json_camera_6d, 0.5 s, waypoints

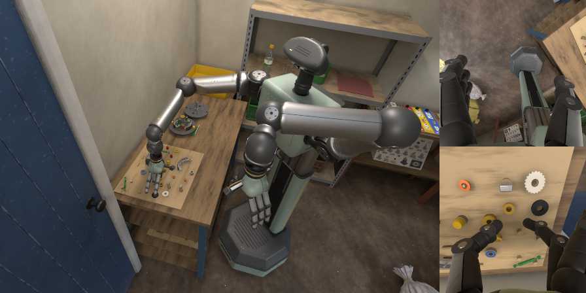R -325 173 1309, -9 75 66, -18 64 -75, 31, tips 0 -25 145, 23 101 131, 0 23 146, -23 101 131. L 81 169 752, -8 71 70, -51 -63 59, 126, tips 0 76 145, 23 -74 147, 0 -74 147, -23 -74 147. Base. Camera 1135, 8 -71 -70
{"right": {"position": [-0.325, 0.173, 1.309], "rotation": [0.979, 0.189, -0.080, -0.184, 0.636, -0.750], "gripper": 0.031, "thumb": [0.000, -0.025, 0.145], "index": [0.023, 0.101, 0.131], "middle": [0.000, 0.023, 0.146], "ring": [-0.023, 0.101, 0.131]}, "left": {"position": [0.081, 0.169, 0.752], "rotation": [-0.856, 0.312, -0.412, -0.511, -0.629, 0.586], "gripper": 0.126, "thumb": [0.000, 0.076, 0.145], "index": [0.023, -0.074, 0.147], "middle": [0.000, -0.074, 0.147], "ring": [-0.023, -0.074, 0.147]}, "base": [0.000, 0.000, 0.000]}

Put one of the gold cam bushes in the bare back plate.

{"right": {"position": [-0.317, 0.181, 1.317], "rotation": [0.958, 0.248, -0.143, -0.269, 0.611, -0.745], "gripper": 0.031, "thumb": [0.000, -0.025, 0.145], "index": [0.023, 0.103, 0.128], "middle": [0.000, 0.024, 0.146], "ring": [-0.023, 0.103, 0.128]}, "left": {"position": [0.081, 0.169, 0.752], "rotation": [-0.856, 0.311, -0.413, -0.511, -0.629, 0.585], "gripper": 0.126, "thumb": [0.000, 0.076, 0.145], "index": [0.023, -0.074, 0.147], "middle": [0.000, -0.074, 0.147], "ring": [-0.023, -0.074, 0.147]}, "base": [0.000, 0.000, 0.000]}
